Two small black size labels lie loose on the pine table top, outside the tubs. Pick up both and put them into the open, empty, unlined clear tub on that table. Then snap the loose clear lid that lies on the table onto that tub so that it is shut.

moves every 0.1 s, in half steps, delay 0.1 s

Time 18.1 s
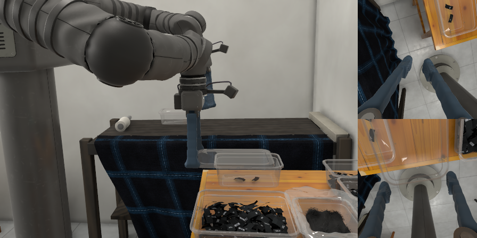C511 R510568463499600500487500401118e481501385 L523548530518597484446497416023e473473613

R551520595
R553520594
R542516578
R525510548
hold
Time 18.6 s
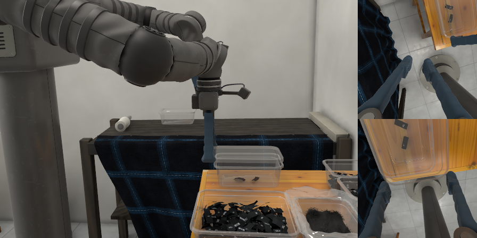C511 R521572484499600499487499401118e487503409 L523548530518597484446497416023e473473613

L500500500
hold
hold
R506504504496500505500
R511510508491500509500
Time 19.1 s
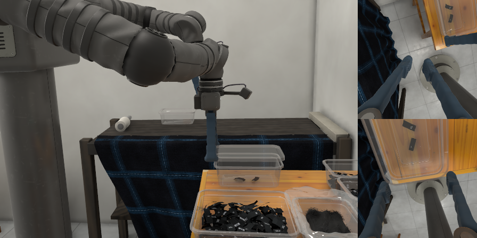C511 R522573485499600499487499401118e487503410 L523548530518597484446497416023e473473613

R509514509490500507500
R505516504
R496510502 L500500500
R492506502
R487502502
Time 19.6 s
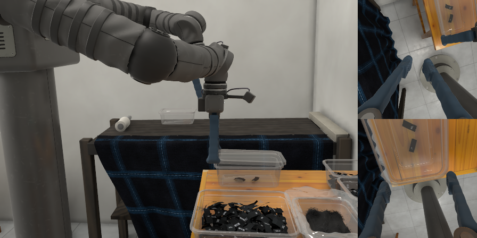C511 R522575486496600495487495401118e488503415 L523548530518597484446497416023e473473613

R487502502
R491506500499500498500
R496510500499500494500
R497508495
R499506489
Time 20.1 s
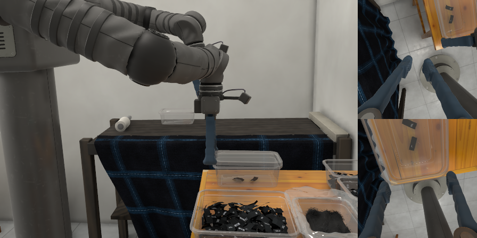C511 R521577486499600495487495401118e488504414 L523548530518597484446496416023e473473613

R499502485
R498502483
R499502489506500499500
R500506496511500499500
hold
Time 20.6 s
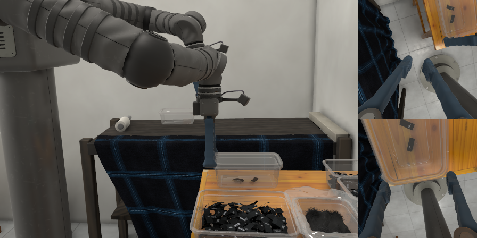C511 R520577484499600497487497401118e487505411 L523548530518597484446496416023e473473613

hold
hold
hold
R500500500500500500510
hold
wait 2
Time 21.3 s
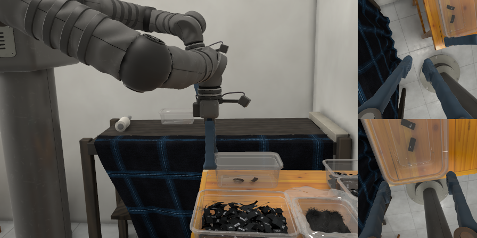C511 R520578484500600500487500401124e486506408 L523548530518597484446497416023e473473613

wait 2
R499498498
R493484499e499500494
R494470501500500500460
R521462498501500497460
R559466492500500496460
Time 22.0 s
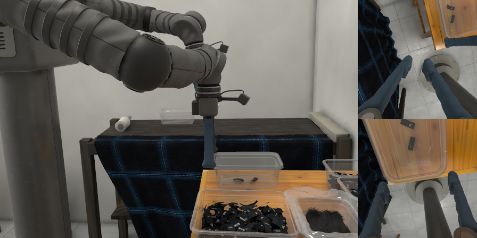C511 R520574484500600500487500401124e486505408 L523548530518597484446496416023e473473613

R601476487499500494500
R619486487499500494460
R612498486499500494471
R588508489499500494500
R555518492
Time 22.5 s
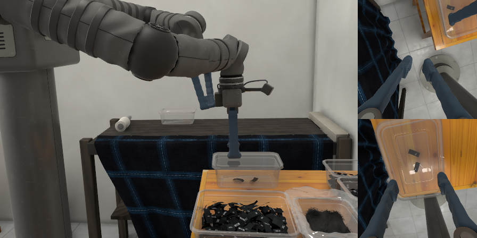C511 R540571481503600499487500401084e489501415 L523548530518597484446497416023e473473613

R528526497500500496500
R509528500
R502524499
R500520500
R500524500
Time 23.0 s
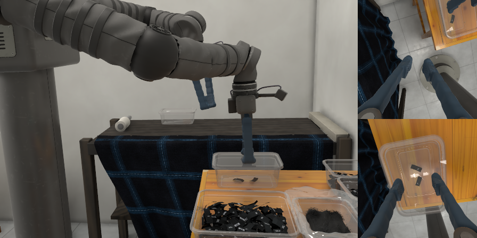C511 R545575481505600499487500401060e489502417 L523548530518597484446497416023e473473613

R500530500
R499534498
R497534499
hold
hold
R497500499
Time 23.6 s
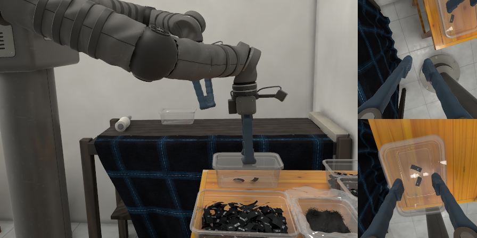C511 R545575481505600499487500401060e489502418 L523548530518597484446497416023e473473613

R494466501500500500539
R483436502
R469412505
R453412504
R440416506
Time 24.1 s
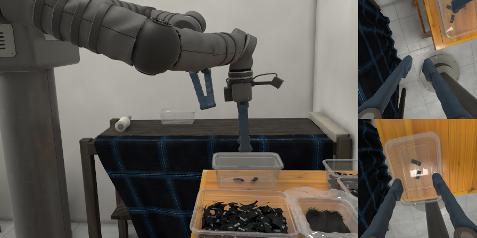C511 R541563482506600500487500401087e491497413 L523548530518597484446496416023e473473613

R432420508
R430420509
R428422508
R432424508
R451446505
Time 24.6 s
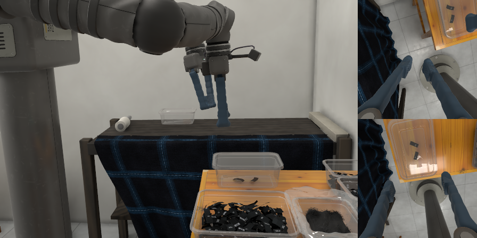C511 R527546483506600500487501401099e493487406 L523548530518597484446496416023e473473613

hold
hold
hold
hold
hold
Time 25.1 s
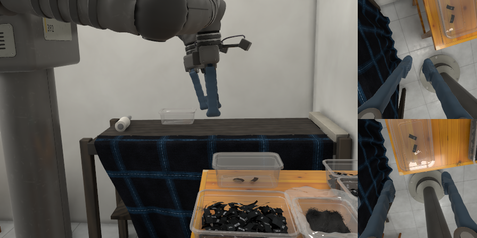C511 R523543484505600499487500401099e493484405 L523548530518597484446496416023e473473613

hold
hold
hold
hold
hold
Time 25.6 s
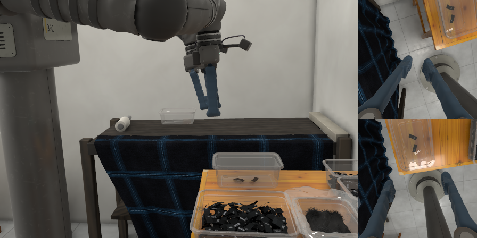C511 R523543484505600499487500401099e493484405 L523548530518597484446497416023e473473613

done
